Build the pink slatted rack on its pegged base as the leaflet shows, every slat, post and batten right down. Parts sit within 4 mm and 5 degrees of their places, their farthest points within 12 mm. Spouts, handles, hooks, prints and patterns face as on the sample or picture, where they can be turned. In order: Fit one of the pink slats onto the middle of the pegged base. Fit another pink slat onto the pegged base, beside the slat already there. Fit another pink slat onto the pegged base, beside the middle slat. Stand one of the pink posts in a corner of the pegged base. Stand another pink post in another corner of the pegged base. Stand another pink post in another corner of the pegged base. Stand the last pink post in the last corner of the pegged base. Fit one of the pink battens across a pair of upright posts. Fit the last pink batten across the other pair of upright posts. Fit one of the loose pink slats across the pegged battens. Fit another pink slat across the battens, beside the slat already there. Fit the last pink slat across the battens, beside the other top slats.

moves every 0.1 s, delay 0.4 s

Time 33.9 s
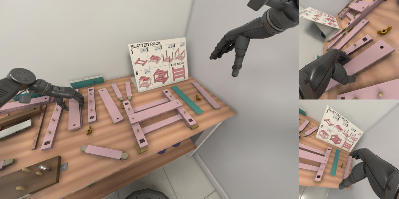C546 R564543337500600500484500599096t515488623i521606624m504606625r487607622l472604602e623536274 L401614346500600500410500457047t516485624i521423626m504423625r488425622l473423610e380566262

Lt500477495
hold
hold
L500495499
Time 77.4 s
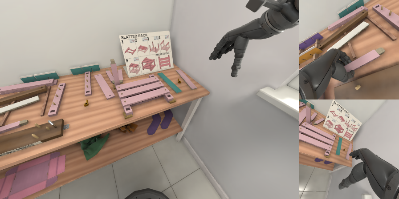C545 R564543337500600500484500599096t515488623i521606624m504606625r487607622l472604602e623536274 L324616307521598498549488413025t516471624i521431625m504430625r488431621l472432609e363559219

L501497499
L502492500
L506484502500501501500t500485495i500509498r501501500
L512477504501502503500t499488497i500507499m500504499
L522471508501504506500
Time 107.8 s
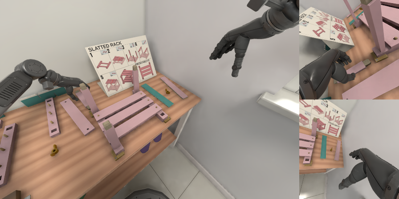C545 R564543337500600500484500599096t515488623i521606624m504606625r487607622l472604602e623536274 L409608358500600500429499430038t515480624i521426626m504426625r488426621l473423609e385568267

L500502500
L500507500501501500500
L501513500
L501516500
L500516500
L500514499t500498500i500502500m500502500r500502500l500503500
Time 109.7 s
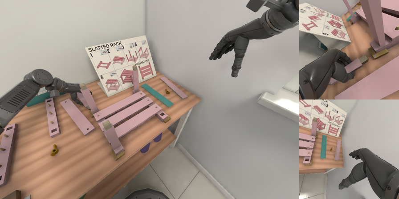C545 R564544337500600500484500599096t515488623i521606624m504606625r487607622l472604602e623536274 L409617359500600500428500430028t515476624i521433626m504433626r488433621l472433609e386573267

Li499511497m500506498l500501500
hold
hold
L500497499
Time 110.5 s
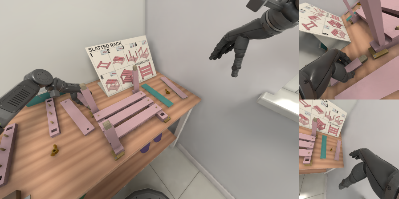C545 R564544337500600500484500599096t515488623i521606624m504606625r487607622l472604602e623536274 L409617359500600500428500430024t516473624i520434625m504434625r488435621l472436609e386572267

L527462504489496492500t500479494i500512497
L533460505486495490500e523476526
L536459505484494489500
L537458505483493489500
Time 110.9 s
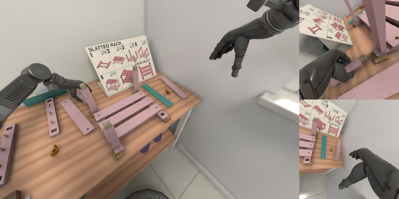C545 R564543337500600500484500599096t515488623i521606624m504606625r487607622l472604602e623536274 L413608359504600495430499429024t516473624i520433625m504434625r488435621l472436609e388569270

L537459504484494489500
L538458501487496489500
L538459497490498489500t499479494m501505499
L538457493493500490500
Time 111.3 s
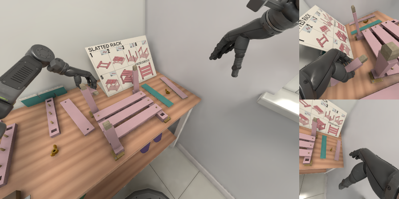C546 R564544337500600500484500599096t515488623i521606624m504606625r487607622l472604602e623536274 L427592361520595475435493424024t516473624i521433625m504434625r488435621l472436609e398559280

L538456491495501490500
L539455489496502490500
L540456489496502490500e512487504
L539457489497502490500e511486504
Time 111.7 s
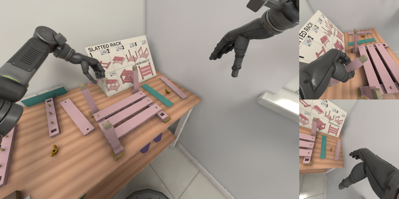C546 R564544337500600500484500599096t515488623i521606624m504606625r487607622l472604602e623536274 L445573360535585461436491423024t515473624i521433625m504434625r488435622l472436609e408552286

L539456489497502490500
L539456488497502490500
L540456488496502490500
L539456489496502489500
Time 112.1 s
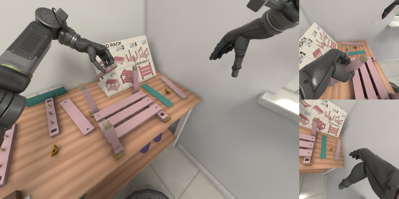C546 R564544337500600500484500599096t515488623i521606624m504606625r487607622l472604602e623536274 L459558356544578457434496425024t515473624i521433625m504434625r488435622l472436609e412547288

L539458489496502489500
L538467489496502489500
L537479488494502489500
L533502488491503488500
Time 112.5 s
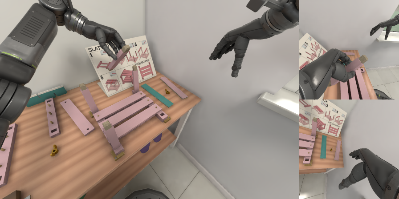C545 R564544337500600500484500599096t515488623i521606624m504606625r487607622l472604602e623536274 L475540352553569451432501427024t515473624i521433625m504434625r488435622l472436609e418542290

L531523487489503488500t499479493m500506498e500537504
L529542487487504487500e498550501
L529550486486504486500e501556499
L529553486485504486500e509557497
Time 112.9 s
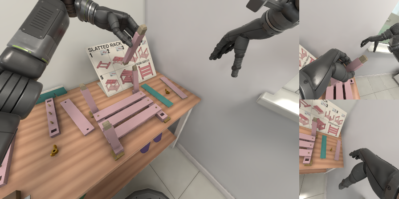C545 R564544337500600500484500599096t515488623i521606624m504606625r487607622l472604602e623536274 L491532348561557444430506429024t515473624i521433625m504434625r488435622l472436609e424544292

L530552486485505486500e514553494
L530553485486505486500e519551493
L529554486486504487500
L524547488488503489500
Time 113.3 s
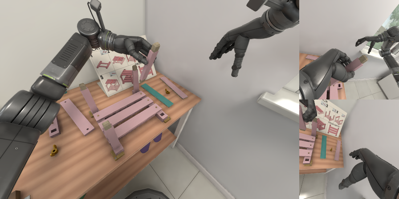C546 R564543337500600500484500599096t515488623i521606624m504606625r487607622l472604602e623536274 L503549342566533432427505432024t515473624i521433625m504434625r487435622l472436609e425565292

L518539490491503492500
L510527494495502495500
L505515496
L501506498500500499500
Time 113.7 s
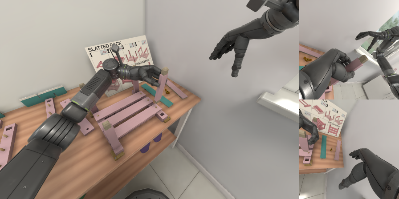C546 R564544337500600500484500599096t515488623i521606624m504606625r487607622l472604602e623536274 L515569337565508424424506435024t515473624i521433625m504434625r487435622l472436609e432584288

hold
L499499499500500500500
hold
hold
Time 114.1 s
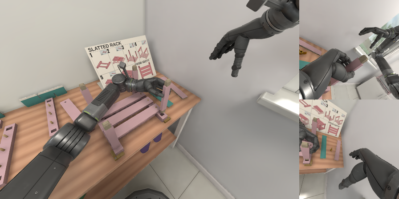C546 R563543337500600500484500599096t515488623i521606624m504606625r487607622l472604602e623536274 L518577335564501423423507436024t515473624i521433625m504434625r487435622l472436609e436589287

hold
hold
L498498499
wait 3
L499501499
L500503499499499500500t499480493r501505498
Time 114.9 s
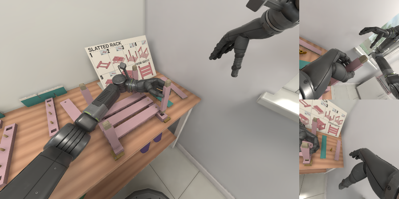C546 R563544337500600500484500599096t515488623i521606624m504606625r487607622l472604602e623536274 L517577336564501423423506436024t515473624i521433625m504434625r487435622l472436609e436589287

L500506499
L500507499
L499508499i500511497r500503499
L499507499
L499507498
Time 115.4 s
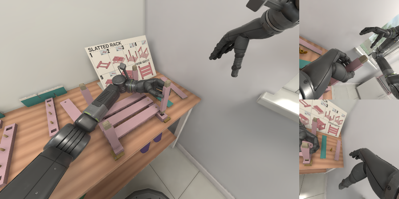C546 R563544337500600500484500599096t515488623i521606624m504606625r487607622l472604602e623536274 L517579336564500424424506436024t515473624i521434625m504434625r488435621l472436609e436590286

L499507498
L499506499
L499505499
L499505499500499501500
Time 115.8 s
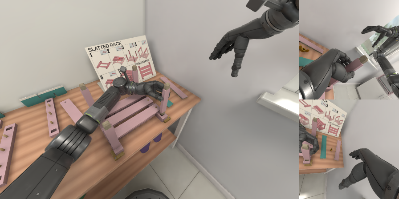C546 R564544337500600500484500599096t515488623i521606624m504606625r487607622l472604602e623536274 L518582336564500424424506436024t515473624i521434625m504434625r488435621l472436609e437591286

hold
hold
L499503499
hold
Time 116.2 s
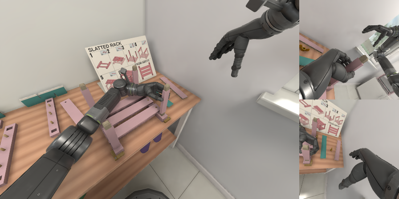C545 R564544337500600500484500599096t515488623i521606624m504606625r487607622l472604602e623536274 L518583336565500424424506435024t516473624i521434625m504434625r488435621l472436609e437592286

L499504499t499471489i499516495m500508498r500505499
L499505499t499468488i499517494m500508497
L499508499t499467487i499519494m500510497l500502500
L499512499r501506498
L499516499
L499519499
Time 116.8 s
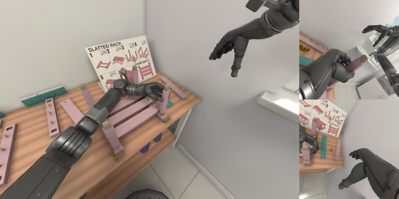C545 R564544337500600500484500599096t515488623i521606624m504606625r487607622l472604602e623536274 L518583336565500424424506435024t516472624i521434625m504434625r488435621l472436609e437592286

L498519499499499501500
L498518499
L499518498t502467486m500511496r499504499
L499518498
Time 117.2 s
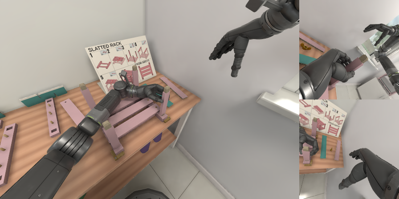C545 R564544337500600500484500599096t515488623i521606624m504606625r487607622l472604602e623536274 L518588336565500424424506435023t516472624i522433626m504434626r488435621l472438609e438593285

L499518499
L499517499499500503500
hold
hold
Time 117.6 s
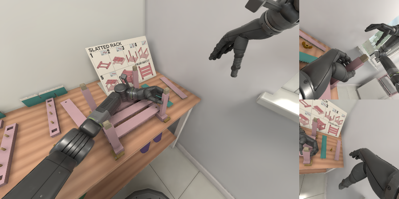C545 R564544337500600500484500599096t515488623i521606624m504606625r487607622l472604602e623536275 L518589337566499425425508434023t520471624i523433626m505434626r488435621l472438609e439594286

hold
hold
L499510499
L499504499t499475491i498516495m500508497r500503499e493499500
L499502499t500491498i499505499m500503499r500501500
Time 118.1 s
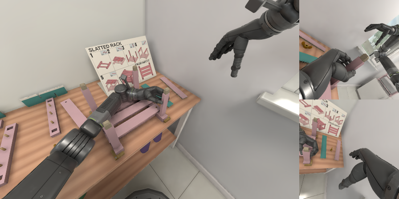C545 R564544337500600500484500599096t515488623i521606624m504606625r487607622l472604602e623536275 L518589336566498425425509435023t521471624i523433626m505434626r488435621l472438609e440594285

L499501499t501500500i500499500m500499500r500499500l500499500
L499500499t501501500i500499500m500499500r500499500l500498500
Lt501501500i500498500m500498500r500498500l500497500
Lt500501500i500498500m500498500r500498500l500497500
L499498499t499505500i500495500m500495500r500495500l500493500
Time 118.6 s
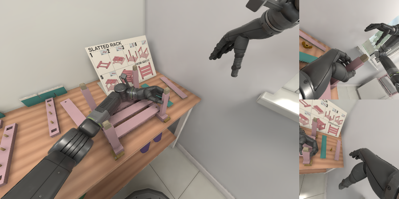C546 R564543337500600500484500599096t515488623i521606624m504606625r487607622l472604602e623536274 L518588336566499425425507434026t520473624i523432626m505433626r488434622l472438609e438593285

L497497501t496511500i499492500m500492500r500491500l500488500
L493495505t495508500i498494499m499493499l500488500
L489491510501500501500m499496499l500492500
L485485514503500503500
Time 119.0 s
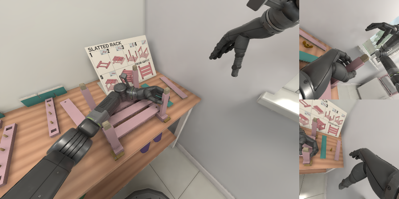C546 R563543337500600500484500599096t515488623i521606624m504606625r487607622l472604602e623536274 L518588336566500425425505434030t521475624i523429626m505430626r487431622l472435609e437593285

L486475513507501507500t499500500
L488466511511502510500t499500500i500501500
L490459508513502513500
L491456506514502514500
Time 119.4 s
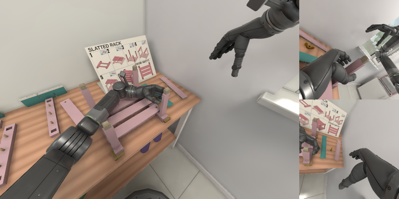C546 R564543337500600500484500599096t515488623i521606624m504606625r487607622l472604602e623536274 L515586339566501425425505434045t516483624i521423625m504423625r487423622l472422609e437589287

L489456504515502515500
L486459503515502515500
L474468500514501513500e484463503
L462478497513501511500e473474498
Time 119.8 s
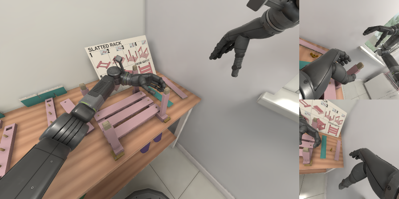C546 R564543337500600500484500599096t515488623i521606624m504606625r487607622l472604602e623536274 L510574343563521425423503437045t515483624i521423625m504423625r487423622l472421609e436574292

L449488494513501510500
L442493493513501509500
L440495492512501509500
L440495492511500509500
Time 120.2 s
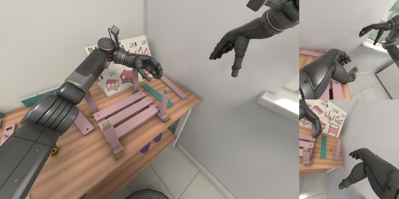C545 R563544337500600500484500599096t515488623i521606624m504606625r487607622l472604602e622536274 L502561345554547430421501439045t515483624i521424625m504423625r487423622l472421609e429560294

L440495491512501509500
L440496491512501509500e466490484
L440496492512501509500e468489483
L440496492512501509500e470489482
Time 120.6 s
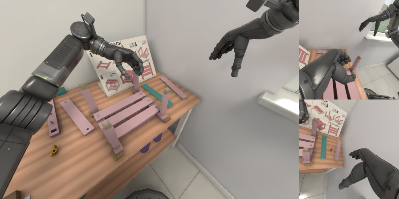C546 R564544337500600500484500599096t515488623i521606624m504606625r487607622l472604602e623536274 L477558343545567441421501439045t515483624i521424625m504423625r487423622l472421609e414557289

L440497492511501509500
L440497491512501509500
L441499491511500509500
L442503492511500509500
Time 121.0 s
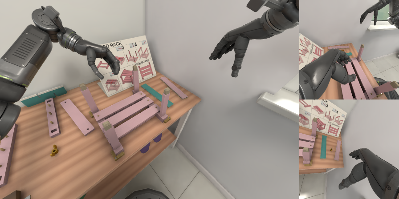C545 R564544337500600500484500599096t515488623i521606624m504606625r487607622l472604602e623536274 L456558341537579452420501440045t515483624i521424625m504423625r487423622l472421609e400553282

L447513493510500508500
L451524493510501507500e477508477
L454534494509500507500
L455539494508500507500
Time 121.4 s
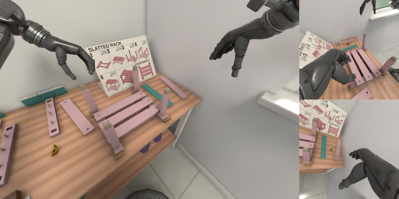C545 R564543337500600500484500599096t515488623i521606624m504606625r487607622l472604602e623536274 L429558338525591467420500440045t515483624i521424625m504423625r487423622l472421609e390551275

L457541494508500506500
L458541494508500506500
L457541494509500506500
L457541494509500507500
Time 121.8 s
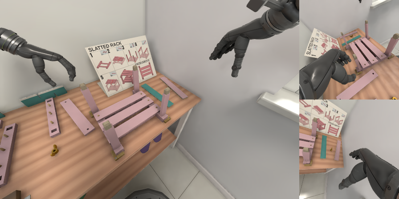C545 R564544337500600500484500599096t515488623i521606624m504606625r487607622l472604602e623536274 L410571337516596478420500441045t515483624i521424625m504423625r487423622l472421609e381556265

L457541494508499507500
L459541494508499506500e490511480
L467537495507500505500
L476533496505500504500
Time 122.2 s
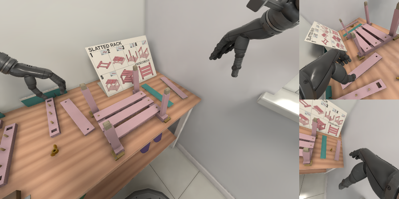C545 R564543337500600500484500599096t515488623i521606624m504606625r487607622l472604602e623536274 L392587335508599490420500441045t515483624i521424625m504423625r487423622l472421609e375563256

L487524498
L495515499501500501500
L500506499
hold
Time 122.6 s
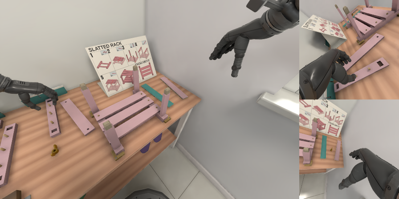C545 R564544337500600500484500599096t515488623i521606624m504606625r487607622l472604602e623536274 L378603334501600499420500440045t515483624i521424625m504423625r487423622l472421609e373568249

hold
hold
hold
L501499500
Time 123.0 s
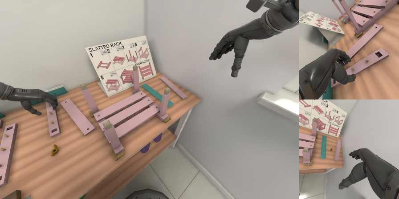C545 R564544337500600500484500599096t515488623i521606624m504606625r487607622l472604602e623536274 L377608334500600500420500440045t515483624i521424625m504423625r487423622l472421609e372569248

L502499500
hold
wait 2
L500503499
L500507499
